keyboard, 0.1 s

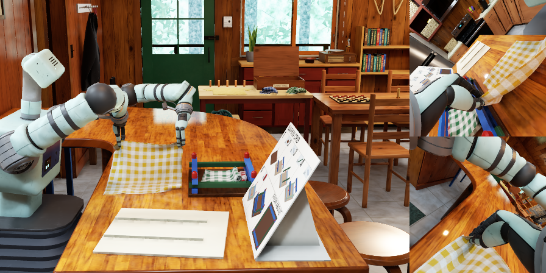R -316 499 1870, 0 100 0, 3 0 100, 0, tips 12 36 105, 18 41 105, 4 38 105. L -90 500 1861, 0 100 0, 0 0 100, 0, tips 12 -39 104, 18 -42 105, 4 -34 103. Base. Camera 1626, 0 24 97, 100 0 0

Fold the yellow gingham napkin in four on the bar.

R> w1 L> w3
